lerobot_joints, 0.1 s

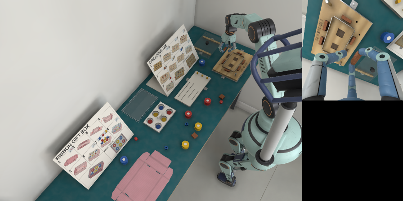R joints 41 42 80 5 53 -44, 432 -393 142, 0 -1 -100, 100 0 0, 38, tips 0 -25 145, 26 11 146, -26 12 146. Torso joints 292. Base. Camera 34 850 1443, 38 -39 -84, -80 -59 -8
{"j1.pos": 41.4, "j2.pos": 41.6, "j3.pos": 79.8, "j4.pos": 5.0, "j5.pos": 53.5, "j6.pos": -44.2, "grip.pos": 27, "thumb_x.pos": 0.0, "thumb_y.pos": -24.5, "thumb_z.pos": 144.9, "index_x.pos": 25.8, "index_y.pos": 11.4, "index_z.pos": 146.2, "middle_x.pos": -25.8, "middle_y.pos": 12.1, "middle_z.pos": 145.7, "t1.pos": 291.9, "forward.pos": 0.0, "left.pos": 0.0, "turn_left.pos": 0.0}

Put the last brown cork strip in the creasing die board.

{"j1.pos": 41.4, "j2.pos": 41.7, "j3.pos": 79.7, "j4.pos": 5.0, "j5.pos": 53.5, "j6.pos": -44.2, "grip.pos": 17, "thumb_x.pos": 0.0, "thumb_y.pos": -24.4, "thumb_z.pos": 144.8, "index_x.pos": 18.1, "index_y.pos": 10.2, "index_z.pos": 143.9, "middle_x.pos": -18.3, "middle_y.pos": 11.1, "middle_z.pos": 143.5, "t1.pos": 291.9, "forward.pos": -1.7, "left.pos": -6.8, "turn_left.pos": 0.0}
